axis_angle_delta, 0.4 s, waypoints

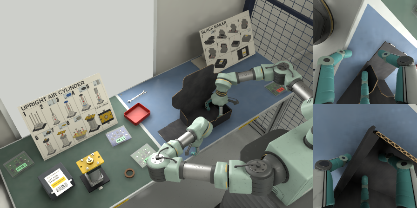R 560 -77 17, 0 0 -100, -8 100 0, 73, tips 0 -45 147, 39 22 146, -39 22 146. L 447 203 27, 28 2 -96, 42 90 14, 71, tips 0 44 147, 38 -22 147, -37 -22 147. Base. Camera -206 805 1318, 56 -35 -75, -52 -86 2

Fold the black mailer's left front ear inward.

right position: -0.2 0.0 -1.3; rotation: -0.53 0.54 0.65 0.1; gripper: 7.4; index: -0.1 0.1 0.0; middle: 0.0 0.1 0.1
left position: 4.0 -2.8 0.5; rotation: -0.07 1.00 -0.01 10.0; gripper: 7.2; thumb: 0.0 -0.1 0.0; index: 0.0 0.0 0.0; middle: -0.1 0.0 0.0
base: 0.0 0.0 0.0
